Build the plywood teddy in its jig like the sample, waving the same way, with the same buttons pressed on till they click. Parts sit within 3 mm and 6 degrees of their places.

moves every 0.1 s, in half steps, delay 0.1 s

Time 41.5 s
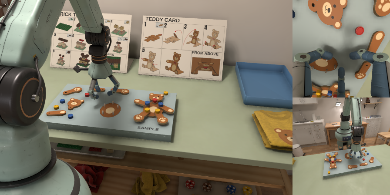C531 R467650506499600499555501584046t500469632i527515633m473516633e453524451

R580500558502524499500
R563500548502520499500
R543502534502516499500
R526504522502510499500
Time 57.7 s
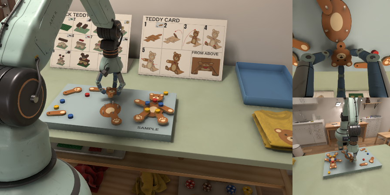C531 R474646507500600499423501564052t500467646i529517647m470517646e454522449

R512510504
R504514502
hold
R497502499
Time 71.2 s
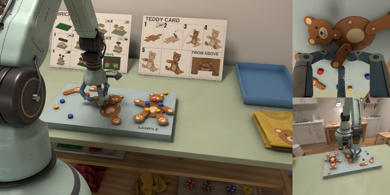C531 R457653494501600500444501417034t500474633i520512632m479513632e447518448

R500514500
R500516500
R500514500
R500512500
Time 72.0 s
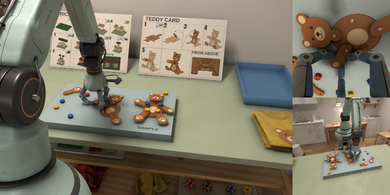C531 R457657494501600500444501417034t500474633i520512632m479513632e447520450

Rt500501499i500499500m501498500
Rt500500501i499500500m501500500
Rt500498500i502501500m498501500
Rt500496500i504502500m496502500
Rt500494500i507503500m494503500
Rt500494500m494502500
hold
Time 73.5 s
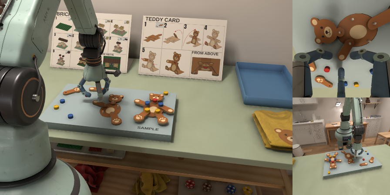C531 R456650503501600500430501429047t500469632i527516633m472516633e446521450

R484500605500562500500
R486502587502550499500
R491506558503534501500
R496510531501518502500
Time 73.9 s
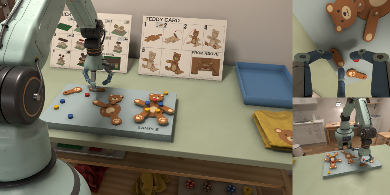C531 R454650523501600499407501462047t500469632i527516633m473516633e444532458

R500510512
R499508503
R500504500502500499500
hold
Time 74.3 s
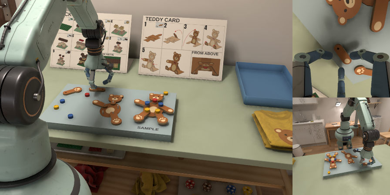C531 R453652526500600500406500467047t500469632i527516633m473516633e444535459

hold
R500510500
R498520501
R498524501500502500500
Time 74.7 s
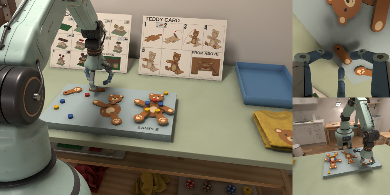C531 R453653526501600500406501467047t500469632i527516633m473516633e444536460

R500522500
R500514500
R500508500
hold
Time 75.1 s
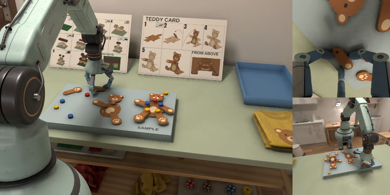C531 R453657526501600500405501468047t500469632i527516633m473516633e444538461

R500502500
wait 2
Rt500504500i496497500m504498500
hold
Rt500503500i496497500m504498500
Rt500506500i496498500m504498500
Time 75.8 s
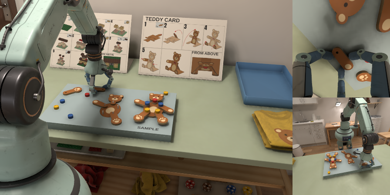C531 R453658526501600500405501468040t500472633i524513632m476514632e444538461

Ri496498500m504498500
Ri500501500m499500500
Rt500499499i497499499m502499499
Rm503499498
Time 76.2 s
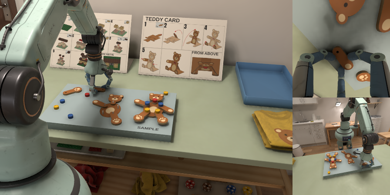C531 R453657526501600500405501468035t500476633i523513633m477513633e444538461

hold
Ri497498499m503500499
Rm502499500
Rt500501500
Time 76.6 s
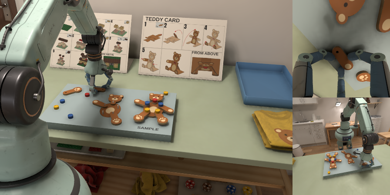C531 R453658526501600500405501468036t500474632i522513632m478513632e444538461

hold
R500496500m502500499
R500488500i497499499
R502474499500504500500
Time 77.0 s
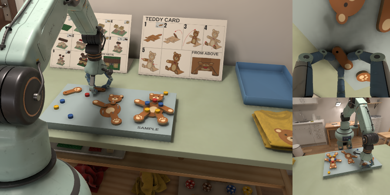C531 R453657526501600500405501468035t500475632i522512632m478512632e444537460

R504458495500514500500
R509462485500532500500
R516482476500552500500
R520496471498570501500
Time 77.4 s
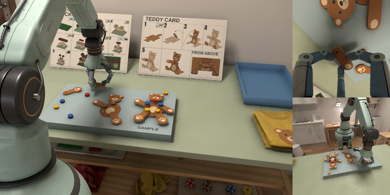C531 R455650524501600500401501485035t500475632i522512632m478512632e445531457

R522500467498582501500
R525500461500590500500
R526500460499592498500
R525500461497594499500
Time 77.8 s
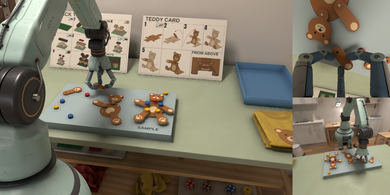C531 R460650516500600500411500546035t500475632i522512632m478512632e448526454

R526500462498594501500
R526500462500592500500
R525500461499590498500
R525500461499594498500
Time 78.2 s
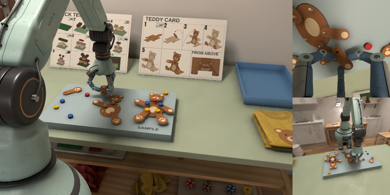C531 R465650507500600500463500593035t500475632i522512632m478512632e451522450

R525500461500592500500
R525500461500592500500
R526500462500592500500
R526500462498590501500
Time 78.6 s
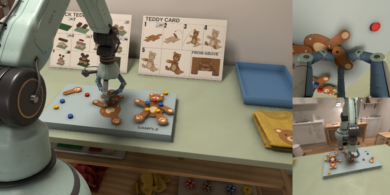C531 R470650499500600500531500595035t500475632i522512632m478512632e454519447

R526498462498592501500
R525500461499592498500
R525500461499592498500
R525500461500592500500
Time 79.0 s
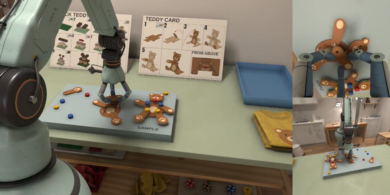C531 R476650490500600500585500553035t500475632i522512632m478512632e457515443

R526500462500590500500
R522500464499582498500
R518500472499570498500
R513502480500552500500
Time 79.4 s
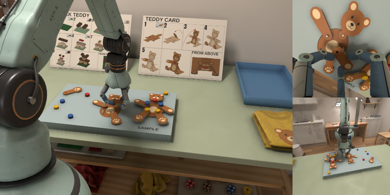C531 R481650482500600500600500490035t500475632i522512632m478512632e460513440

R509504487500532500500
R505506492500516500500
R502512496
R500512500500502500500
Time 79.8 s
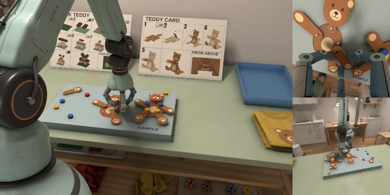C531 R483651479500600501595500469035t500475632i522512632m478512632e461514440

R500506500
hold
hold
hold
hold
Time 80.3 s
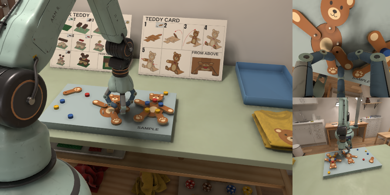C531 R483652479500600501595500468035t500475632i522512632m478512632e461514441

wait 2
R499502513500498500500
R496504524500496500500
R497506518
R499506506
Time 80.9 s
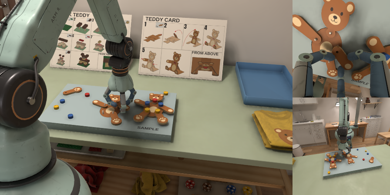C531 R482653483500600500595500470035t500475632i522512632m478512632e461516442

R501506502
R500510500
R500514500
R498516501
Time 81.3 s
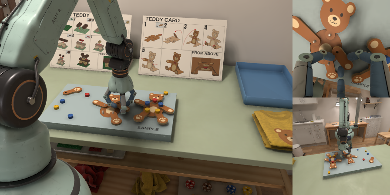C531 R482655483500600501595500470035t500475632i522512632m478512632e461517443

R500514500
R500512500
hold
R500504500
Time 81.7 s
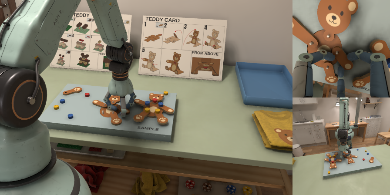C531 R482657483500600501595500470035t500475632i522512632m478512632e462519445

R500502500
Ri497500499m502501499
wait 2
Ri498500500m501500500
Ri500499500m500499500
Rt500498500i502501500m498501500
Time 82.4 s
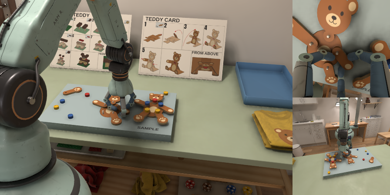C531 R482657483500600501595500470035t500475632i522513632m477512632e462519445

Rt500495500i504502500m496502500
hold
Rm497502500
Ri502502500
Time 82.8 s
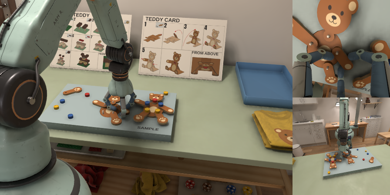C531 R482657483500600501595500470043t500470632i525514632m474514632e462519445

hold
R500492500i502501501m499501501
R500474500
R495464503500496500500
R488464510500486500500t500499500m500501500
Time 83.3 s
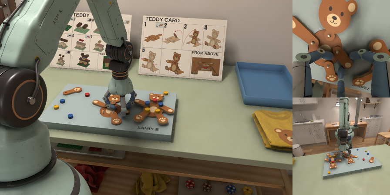C531 R482654483500600501596500470046t500470632i527515632m473515632e461516443

R473474522500470500500
R454488536498450501500t500499501
R438498549498434501500
R426502559500420500500
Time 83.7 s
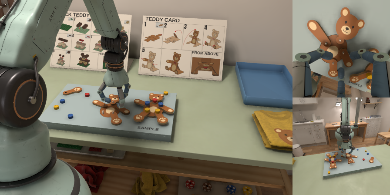C531 R475649489500600500600500499047t500469632i527515633m473515632e455515444

R421502562500412500500
R419500563501412502500
R421500562501414502500
R421500562501414502500
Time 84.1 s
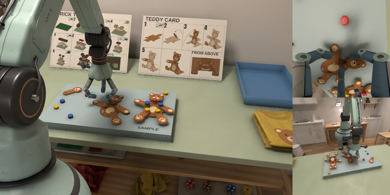C531 R458650503500600500580501560047t500469633i527515633m473516632e446520450

R419500563501412502500
R424500560501416502500
R428500555501422502500
R439500546500434500500
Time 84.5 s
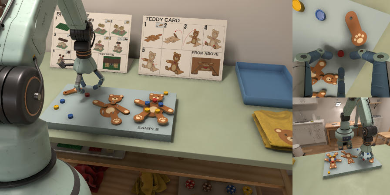C531 R440650516500600499527501596047t500469633i527515633m473516632e437527455

R455502533500452500500
R472506523501468502500
R487508513503484501500
R496510505
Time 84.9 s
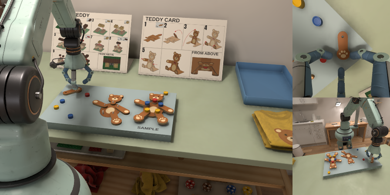C531 R432651523500600499495501600047t500469633i527515633m473516632e433531458

R498508501500498500500
hold
hold
hold
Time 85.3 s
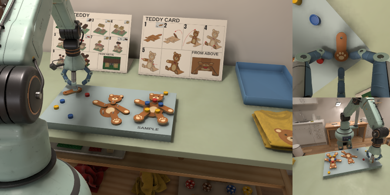C531 R432652523500600499493501600047t500469633i527515633m473516632e433532458

R500512500
R498522501
R497524499
R499520498
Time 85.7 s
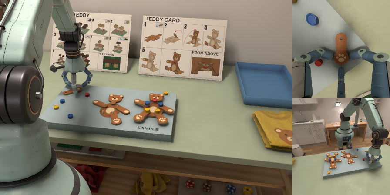C531 R431655524500600499493501600047t500469633i527515633m473516632e433534459

R500516500
hold
R500504500
hold
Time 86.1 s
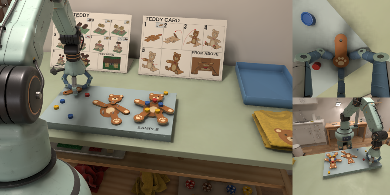C531 R431657524500600499493501600047t500469633i527515632m473516632e433536460

Ri500501500
R500502500500498500500
Rt500501500i498499500m502499500
R500500500500500500500i497498499m503498499
hold
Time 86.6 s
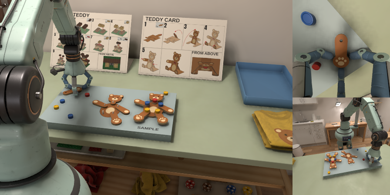C531 R431657523500600499492501600044t500469633i526515632m474515632e433536460

Rt500502499i497498499m503498499
hold
Rt500504499i496498500m503498500
hold
Rt500505500i500500501m503499501
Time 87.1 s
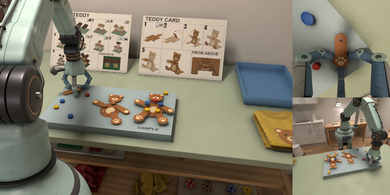C531 R431657523500600499493501600037t500473632i522513632m477513632e433536460

Rt500501500i499500500m501500500
Rt500502499i497499499m503499499
R500502500i497498498
Rt500503499i496497498m503497498
hold
Rm503498499
hold
R500500500
R500492500
R500482500500502500500
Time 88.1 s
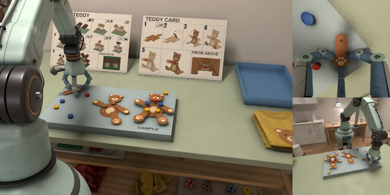C531 R431657523500600499493501600036t500473632i522513632m478513632e433535460

R503466493500508500500
R506456484500520500500
R512468474500538500500
R518490460500556500500
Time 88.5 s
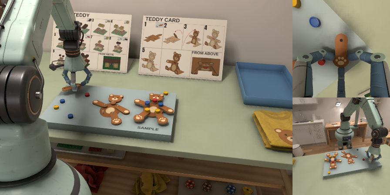C531 R432650521500600500504500600036t500473632i522513632m478513632e434528456

R523500450500572500500
R525500442498580501500
R524500440497584499500
R524500440499584498500
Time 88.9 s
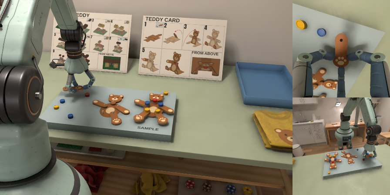C531 R437650510499600500556501583036t500473632i522513632m478513632e436521451

R525500442500584500500
R526500441500584500500
R525500439497584499500
R525500442497582499500
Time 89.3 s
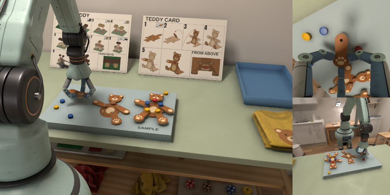C531 R442650496499600500594500533036t500473632i522513632m478513632e439515446

R525500442500584500500
R526500441500586500500
R525500439499584498500
R524500440499584498500
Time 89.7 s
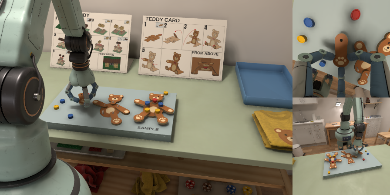C531 R448650483499600501596501471036t500473632i522513632m478513632e442510442

R525500442499584498500
R524500445498578501500
R521500451500568500500
R516500459499556498500
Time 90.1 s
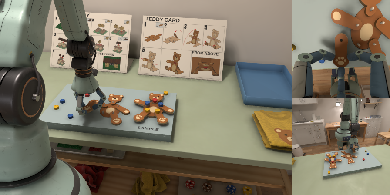C531 R453649471499600501561501421036t500473632i522513632m478513632e445506437

R509502473497538499500i497499499m504498498
R508506486500522500500
R504510495500510500500
R501512497
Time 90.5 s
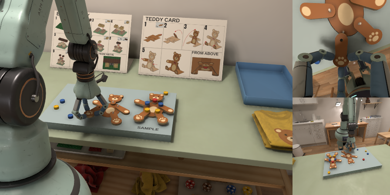C531 R455650465500600501539501408036t500473632i522513632m478513632e447506437

R500508500
R500504500
hold
hold
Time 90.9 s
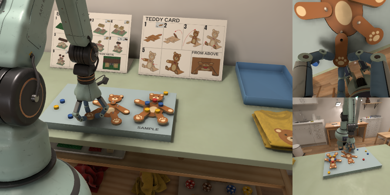C531 R455652465500600500539500408036t500473632i522513632m478513632e447507438

hold
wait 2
R509500511
R515502519500498500500
R511506514
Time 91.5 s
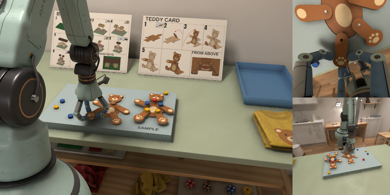C531 R456652467500600500539500408036t500473632i522513632m478513632e448508439

R505508504500498500500
R501508502
R500510500
R500514500
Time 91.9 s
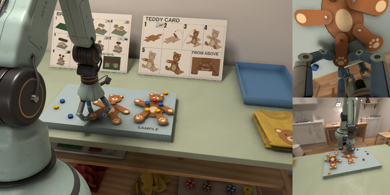C531 R457654468500600500540500408036t500473632i522513632m478513632e448509440

R500516500
R500514500
R500510500
R500506500
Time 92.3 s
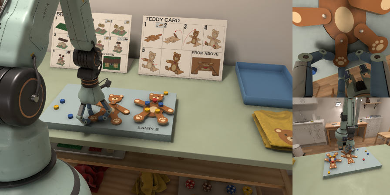C531 R457657468500600500540500408036t500473632i522513632m478513632e449512442

R500504500
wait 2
Rt500501500i498499500m502499500
Rt500500501i499500500m501500500
Rt500498500i502501500m498501500
Rt500496500i504502500m496502500
hold
Rm498501500
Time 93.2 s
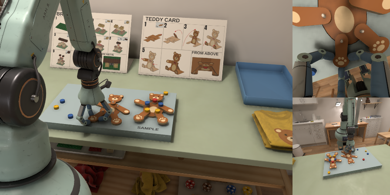C531 R457657468500600500540500408041t500471632i524514632m476514632e449512442

Rt500498500
Rt500498500i501501500
R500492500
R500478500
R499468498t500501500m499500500
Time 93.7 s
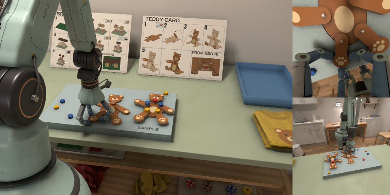C531 R457656468500600500540500408045t500468632i526516632m475515632e449510441

R499468498
R500476500i501500501m499500501
R501488502
hold
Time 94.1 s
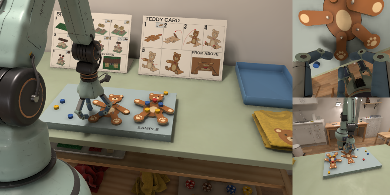C531 R457650468500600500540500408045t500469632i526516632m474515632e448506437

hold
hold
R454498510500502500500t500509501i496497500m505498500
R410498519500506500500
